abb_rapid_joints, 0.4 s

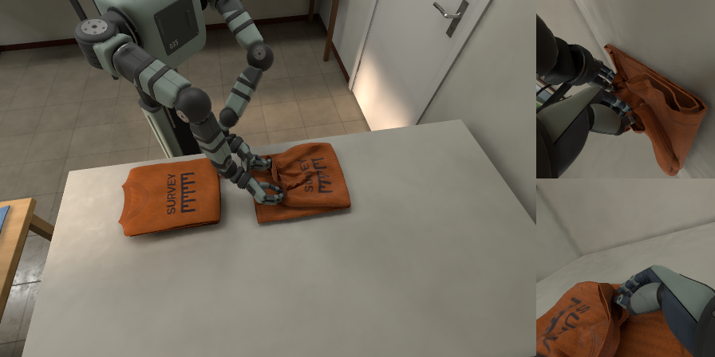R joints 81 -3 3 79 -7 71 66, 585 -120 836, 67 66 -35, 70 -72 -1, 1, tips 13 34 103, 17 48 105, 3 47 105, -11 44 103. L joints 61 -8 57 76 20 91 -110, 473 -42 833, 64 64 -43, -70 71 0, 0, tips 15 -38 102, 18 -51 106, 2 -47 105, -11 -42 102. Torso joints 824. Base. Camera 843 -540 1701, -32 43 -84, 82 57 -2
T_ROB_R: MoveAbsJ [80.7,-2.7,3.3,78.8,-7.1,71.4,66.2], vmax, fine, tool0;
T_ROB_R: g_MoveTo 0.6;
T_ROB_R: Set_thumb [13.2,34.3,103.2];
T_ROB_R: Set_index [17.3,47.9,105.5];
T_ROB_R: Set_middle [2.9,47.1,104.7];
T_ROB_R: Set_ring [-11.4,43.6,102.7];
T_ROB_L: MoveAbsJ [61.2,-7.9,57.2,76.1,19.9,91.4,-109.8], vmax, fine, tool0;
T_ROB_L: g_MoveTo 0.0;
T_ROB_L: Set_thumb [15.0,-37.9,102.4];
T_ROB_L: Set_index [18.1,-50.7,106.1];
T_ROB_L: Set_middle [1.9,-47.1,104.5];
T_ROB_L: Set_ring [-10.5,-42.0,102.1];
Set_torso [823.5];
Set_base [0.0,0.0,0.0];

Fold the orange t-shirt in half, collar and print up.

T_ROB_R: MoveAbsJ [81.0,-2.5,3.1,78.6,-7.1,70.6,66.1], vmax, fine, tool0;
T_ROB_R: g_MoveTo 16.8;
T_ROB_R: Set_thumb [12.7,23.8,104.4];
T_ROB_R: Set_index [17.1,54.2,105.4];
T_ROB_R: Set_middle [3.4,54.4,104.9];
T_ROB_R: Set_ring [-10.7,53.6,102.4];
T_ROB_L: MoveAbsJ [61.7,-7.2,56.6,77.7,19.8,91.8,-109.2], vmax, fine, tool0;
T_ROB_L: g_MoveTo 16.8;
T_ROB_L: Set_thumb [11.9,-22.9,104.4];
T_ROB_L: Set_index [17.9,-53.6,104.7];
T_ROB_L: Set_middle [3.0,-53.6,104.7];
T_ROB_L: Set_ring [-10.5,-53.8,102.0];
